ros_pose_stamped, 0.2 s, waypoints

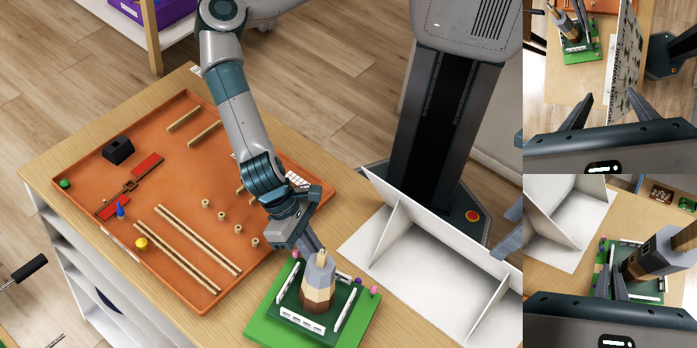R 702 -132 903, 6 55 -83, 99 -11 0, 7. L 660 169 1131, -2 -22 -98, -99 12 0, 80. Base. Camera 1408 9 2042, -60 -24 -77, -38 93 1
right_pose: {position: {x: 0.7021, y: -0.1320, z: 0.9034}, orientation: {x: -0.712, y: -0.639, z: -0.218, w: 0.193}}
right_gripper: {position: 0.0069}
left_pose: {position: {x: 0.6598, y: 0.1687, z: 1.1314}, orientation: {x: 0.661, y: -0.742, z: 0.074, w: 0.082}}
left_gripper: {position: 0.0804}
base: {forward: 0.0000, left: 0.0000, turn_left: 0.000}

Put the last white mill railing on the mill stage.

right_pose: {position: {x: 0.7020, y: -0.1314, z: 0.9015}, orientation: {x: -0.712, y: -0.639, z: -0.218, w: 0.193}}
right_gripper: {position: 0.0204}
left_pose: {position: {x: 0.6603, y: 0.1684, z: 1.1310}, orientation: {x: 0.661, y: -0.742, z: 0.075, w: 0.083}}
